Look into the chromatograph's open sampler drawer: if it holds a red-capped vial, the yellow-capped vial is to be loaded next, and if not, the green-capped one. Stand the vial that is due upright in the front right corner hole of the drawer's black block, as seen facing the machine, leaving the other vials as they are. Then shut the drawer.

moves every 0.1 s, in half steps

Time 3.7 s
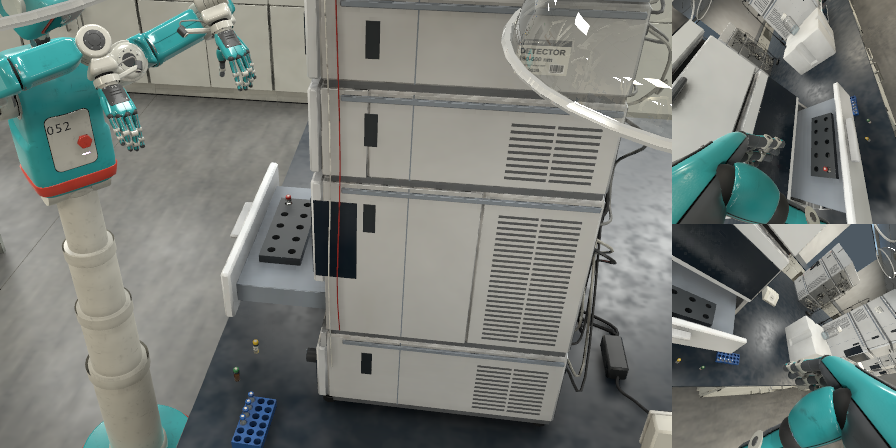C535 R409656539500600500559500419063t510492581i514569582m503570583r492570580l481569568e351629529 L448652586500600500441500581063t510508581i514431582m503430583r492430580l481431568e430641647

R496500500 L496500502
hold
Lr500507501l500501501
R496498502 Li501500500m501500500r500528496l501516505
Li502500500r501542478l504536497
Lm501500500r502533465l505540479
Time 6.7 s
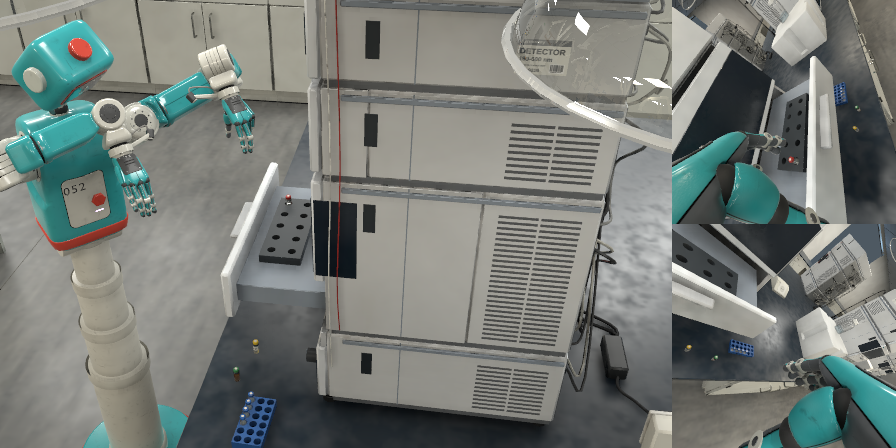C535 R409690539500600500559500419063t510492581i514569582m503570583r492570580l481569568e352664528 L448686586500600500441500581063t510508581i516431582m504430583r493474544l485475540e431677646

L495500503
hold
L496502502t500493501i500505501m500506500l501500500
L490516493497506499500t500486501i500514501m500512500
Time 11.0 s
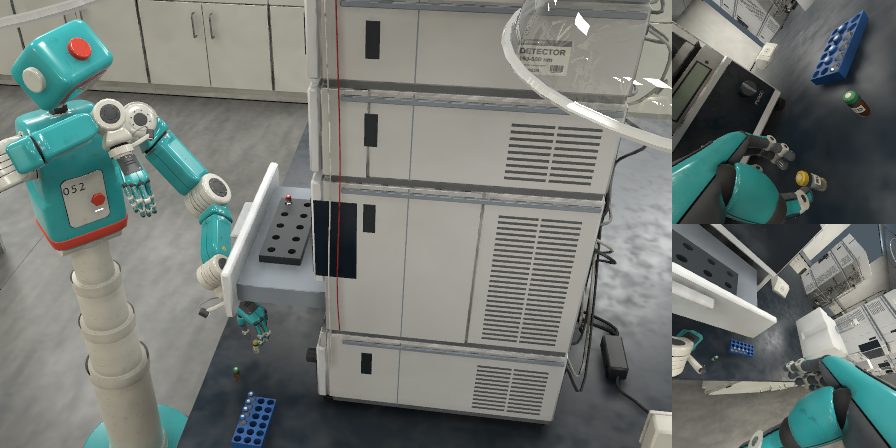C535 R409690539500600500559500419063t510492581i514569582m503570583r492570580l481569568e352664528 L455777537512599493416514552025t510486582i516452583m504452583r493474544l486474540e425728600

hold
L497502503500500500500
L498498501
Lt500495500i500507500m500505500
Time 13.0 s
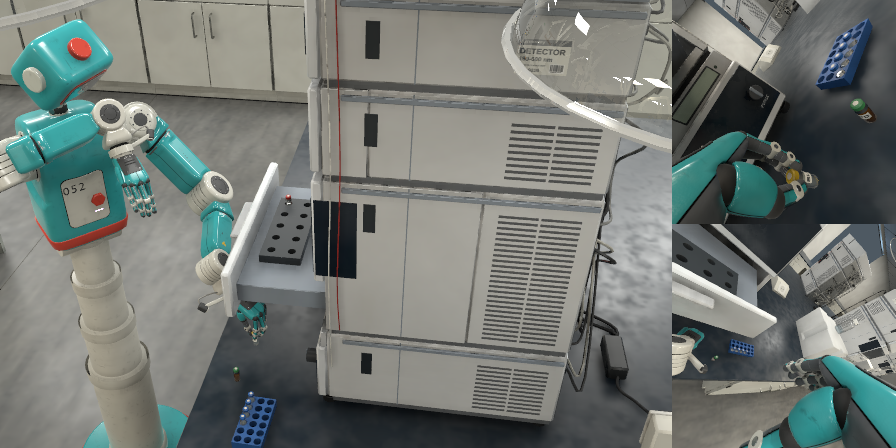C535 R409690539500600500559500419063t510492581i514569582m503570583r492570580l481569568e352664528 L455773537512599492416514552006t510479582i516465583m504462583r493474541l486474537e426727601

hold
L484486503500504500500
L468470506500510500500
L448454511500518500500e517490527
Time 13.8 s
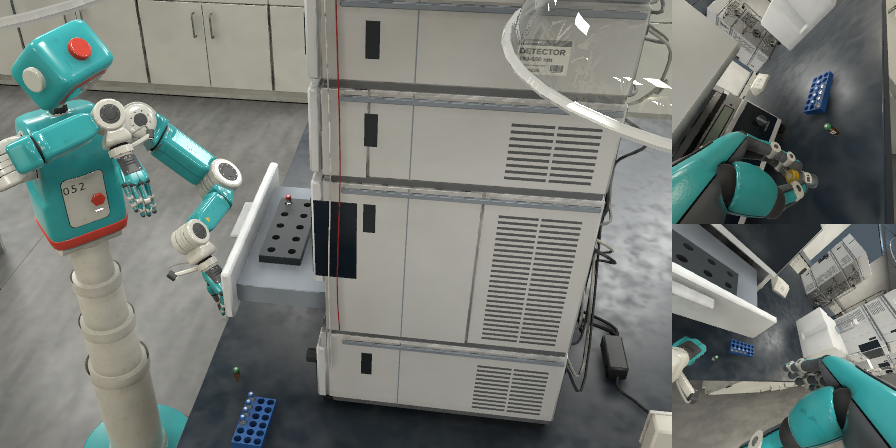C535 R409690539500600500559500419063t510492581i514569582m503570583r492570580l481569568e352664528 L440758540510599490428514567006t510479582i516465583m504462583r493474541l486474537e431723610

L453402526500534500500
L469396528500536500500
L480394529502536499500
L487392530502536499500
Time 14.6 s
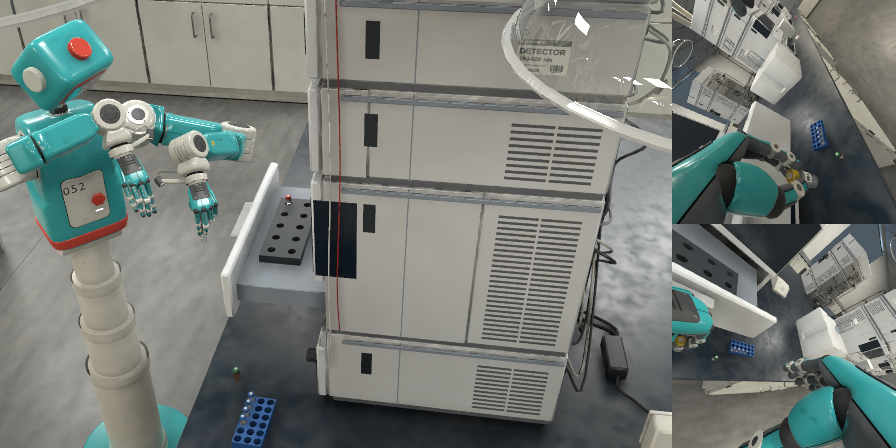C535 R409690539500600500559500419063t510492581i514569582m503570583r492570580l481569568e352664528 L432713553505599487466514593006t511479582i516465583m504463583r493473540l486473536e441702620

L547406525501498502500
L559414514501492502500
L569428497500490500500
L574456466502488499500
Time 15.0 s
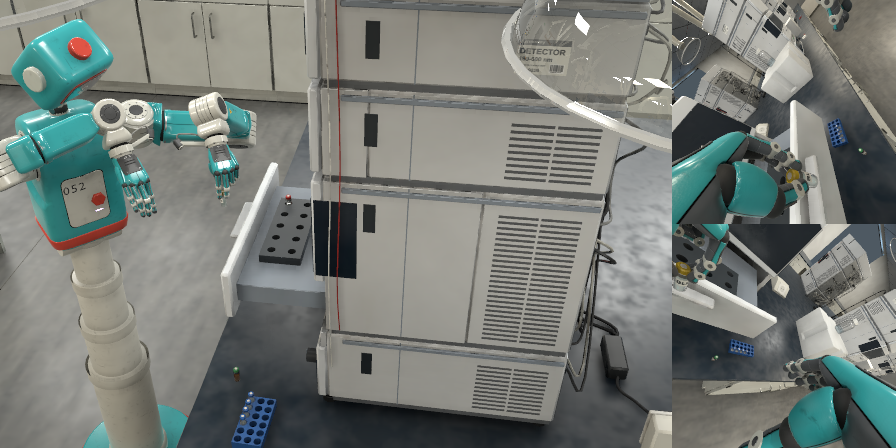C535 R409690539500600500559500419063t510492581i514569582m503570583r492570580l481569568e352664528 L445695555505599487463514592006t511479582i516465583m504463583r493473540l486473536e443695618

L575482439502486499500
L571500425504486498500
L565510426504488498500
R495498503 L549520440502490499500
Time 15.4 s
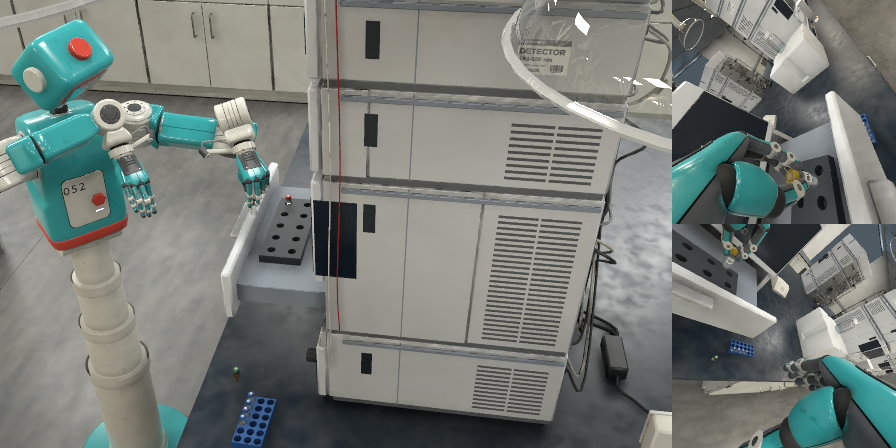C535 R409690539500600500559500419063t510492581i514569582m503570583r492570580l481569568e352664528 L461694541505599490455511589006t511479582i516465583m504463583r493473540l486473536e442692603

L535530457502492499500t500492498
L520538477501494497500
L508542490
L503538497
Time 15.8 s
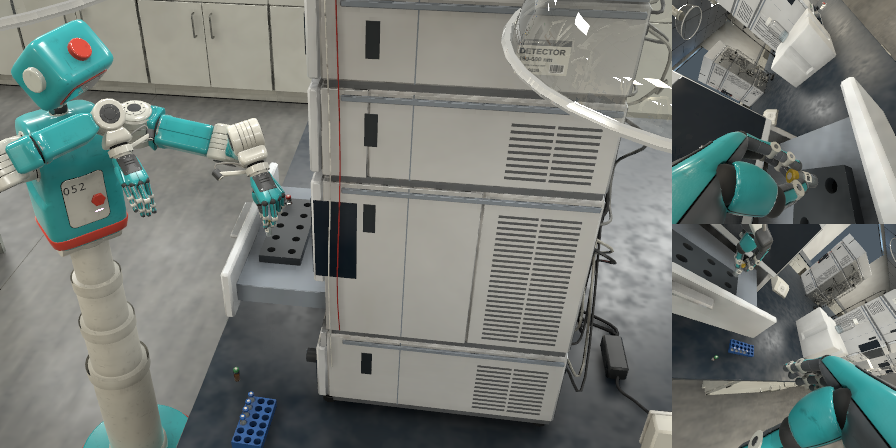C535 R409690539500600500559500419063t510492581i514569582m503570583r492570580l481569568e352664528 L466701535506599491451511587006t511479582i516465583m504462583r493473540l486473536e441694598

L500532500
L498520501
hold
hold
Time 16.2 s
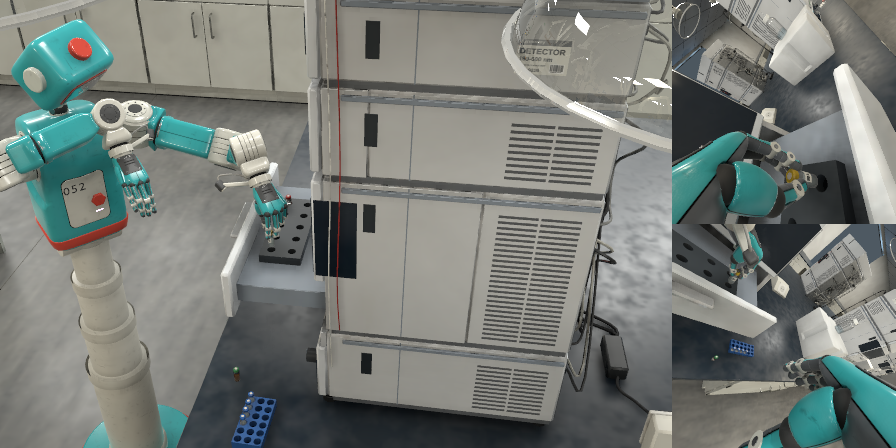C535 R409690539500600500559500419063t510492581i514569582m503570583r492570580l481569568e352664528 L467706535506599491451511587006t511479582i516465583m504462583r493473540l486473536e441697599

Lt500493498i499502500
hold
L495500503
L495506503
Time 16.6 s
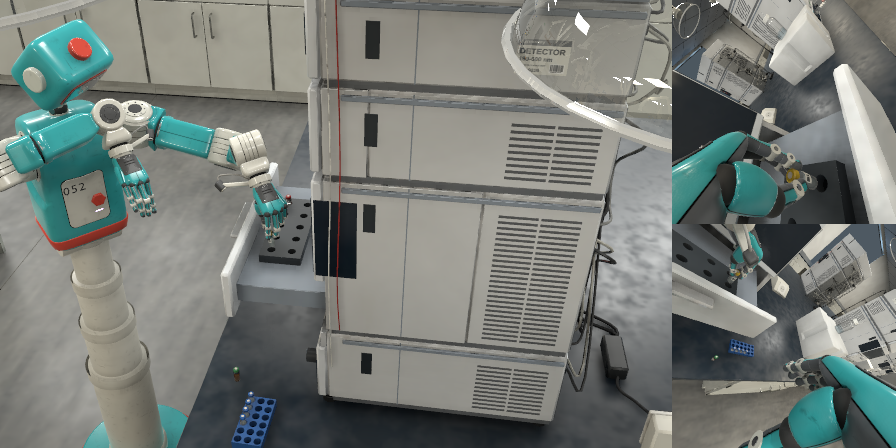C535 R409690539500600500559500419063t510492581i514569582m503570583r492570580l481569568e352664528 L467706535506599491451511587006t511479582i516464584m504462583r493473540l486473536e441697599

L495510503
L496510500
L496510500
L496510502
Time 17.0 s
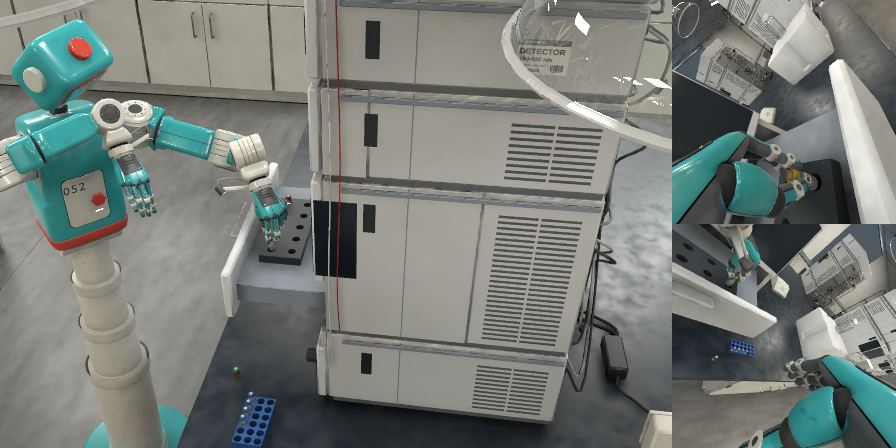C535 R409690539500600500559500419063t510492581i514569582m503570583r492570580l481569568e352664528 L467708535506599491451511587006t511479582i516464584m504462583r493473540l486473536e441698599

L496510502
L496498502i499503499m500503500
hold
hold
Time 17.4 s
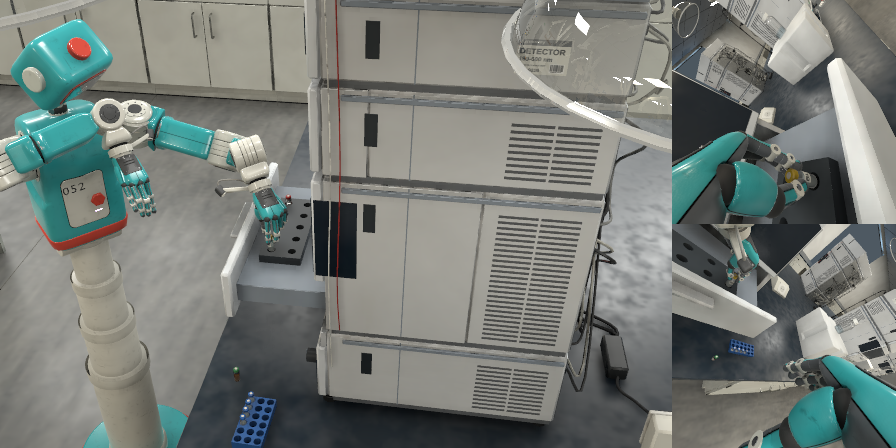C535 R409690539500600500559500419063t510492581i514569582m503570583r492570580l481569568e352664528 L467709535506599491451511587006t510479582i516464584m505462584r493473540l486473536e441698599

hold
Lm499504498
hold
hold
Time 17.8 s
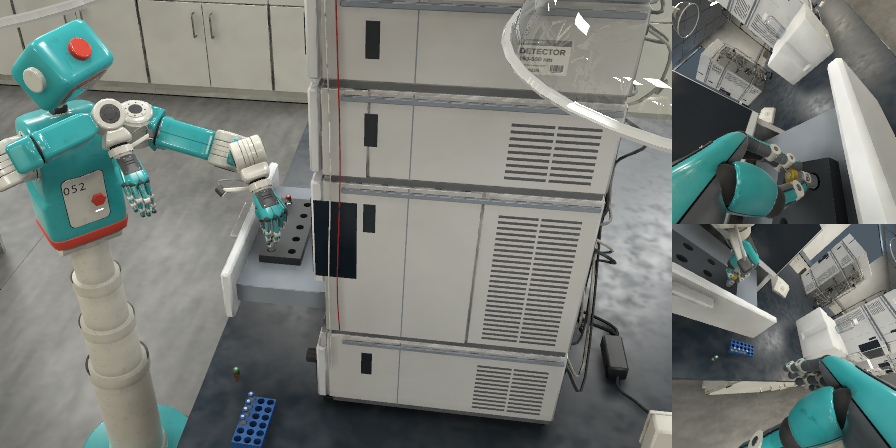C535 R409690539500600500559500419063t510492581i514569582m503570583r492570580l481569568e352664528 L467709535506599491451511587006t510479582i516464584m504462584r493473540l486473536e441698600

hold
L495500503
L495502503
L495504503
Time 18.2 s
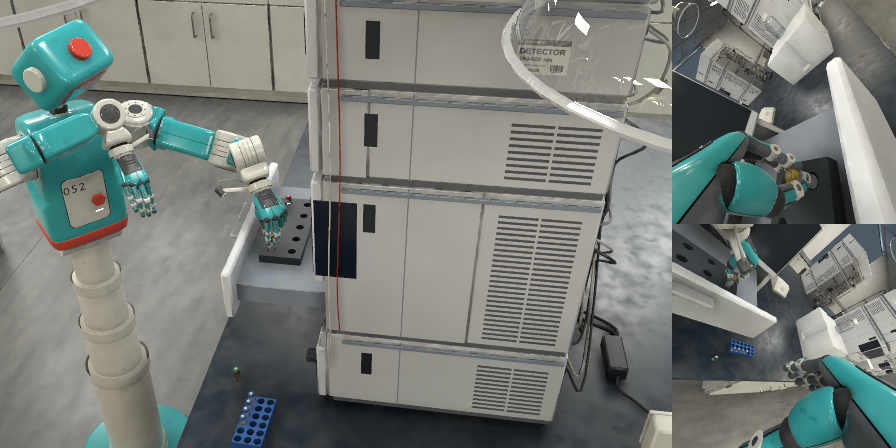C535 R409690539500600500559500419063t510492581i514569582m503570583r492570580l481569568e352664528 L467709535506599491451511587006t510479582i516464584m504462583r493473540l486473536e441699600

L495504503
L496506502
L496506500
L496506500
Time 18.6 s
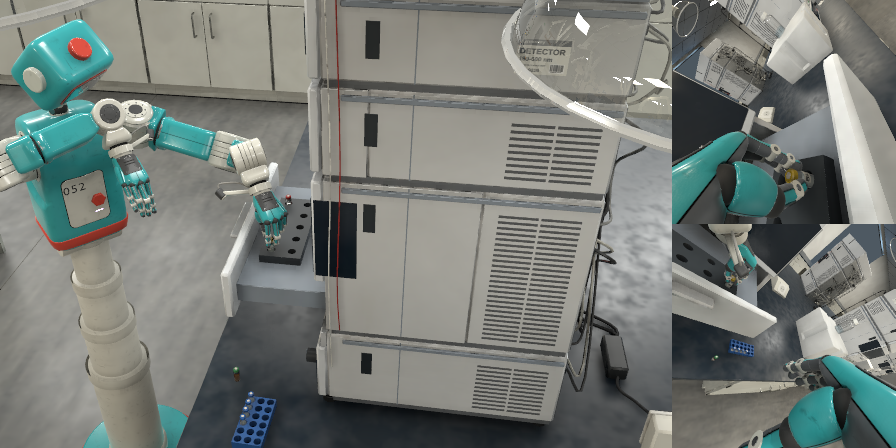C535 R409690539500600500559500419063t510492581i514569582m503570583r492570580l481569568e352664528 L467711535506599491451511587006t510479582i516464584m504462583r493473540l486473536e441699600

L496506502
L496506502
hold
hold
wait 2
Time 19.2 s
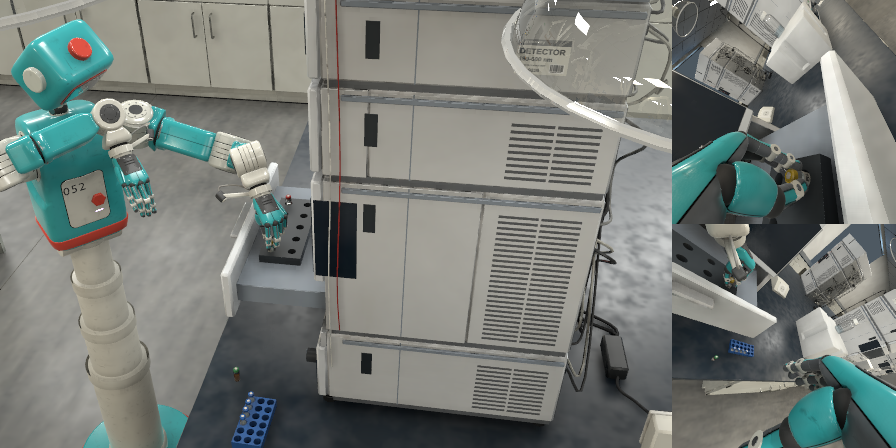C535 R409690539500600500559500419063t510492581i514569582m503570583r492570580l481569568e352664528 L467712535506599491451511587006t510479582i516464584m504462583r493473540l486473536e440700600

Lt499493498m500504498
L495500503
hold
hold
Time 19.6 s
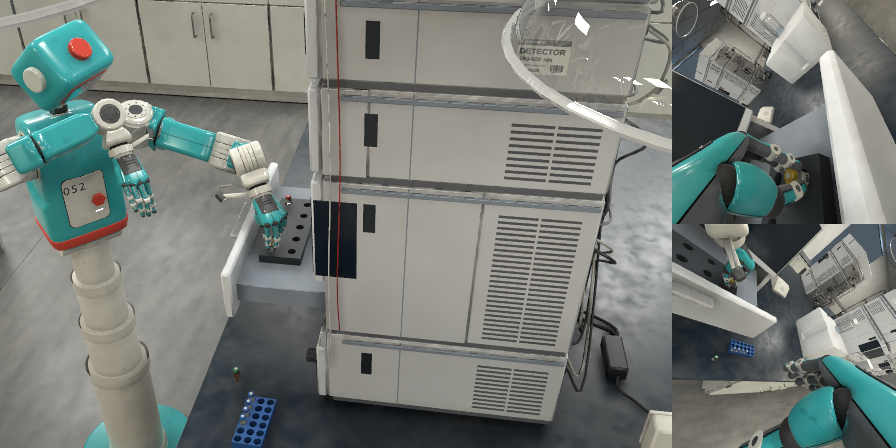C535 R409690539500600500559500419063t510492581i514569582m503570583r492570580l481569568e352664528 L467712535506599491451511587006t509479582i516465584m504462583r493473540l486473536e441700601

hold
Lt500497499i500501499m500502499
Lt500501500i500499500m500499500
Lt500503500i500497500m500497500
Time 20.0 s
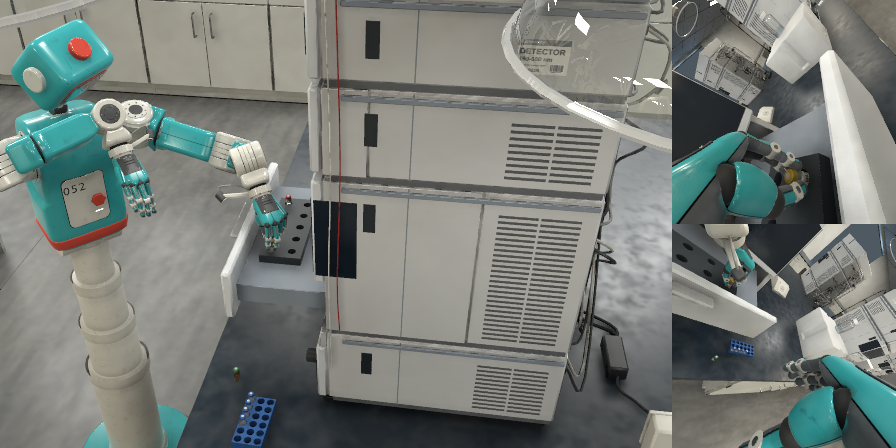C535 R409690539500600500559500419063t510492581i514569582m503570583r492570580l481569568e352664528 L467712535506599491451511587008t509480582i516464583m504461584r493473540l486473536e441700601

Lt500505500i500495500m500496500
Lt501509500i500487500m500490500r500500501l500500501
Lt501505500i499489499m500492499l500501502
Lt501502500i499493499m500495499r500500503
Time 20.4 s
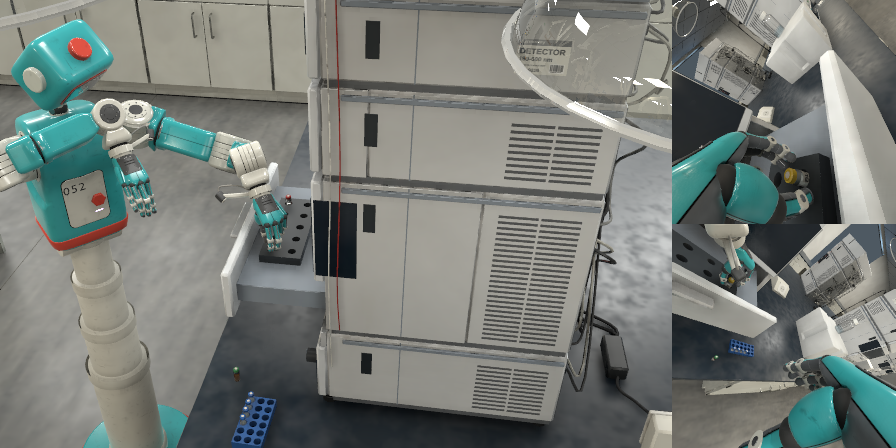C535 R409690539500600500559500419063t510492581i514569582m503570583r492570580l481569568e352664528 L467712535506599491451511587025t510487582i516453583m504452583r493473541l485474538e441700601

Ll501501502
Lt500499500
Li500501500r500500501
Lm500501500
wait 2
L495480503
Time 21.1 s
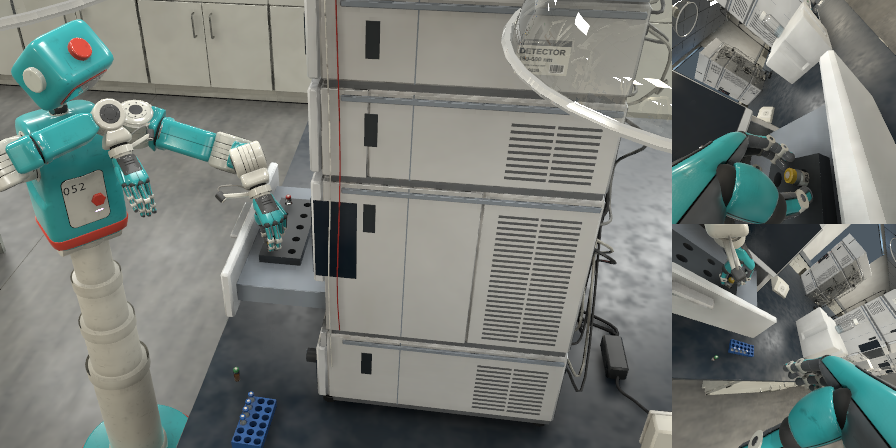C535 R409690539500600500559500419063t510492581i514569582m503570583r492570580l481569568e352664528 L467712535506599491451511587024t510486582i515453582m504453583r494473543l486475539e441700601

L495460503
L493444503
L489442509
L471454529499494498500
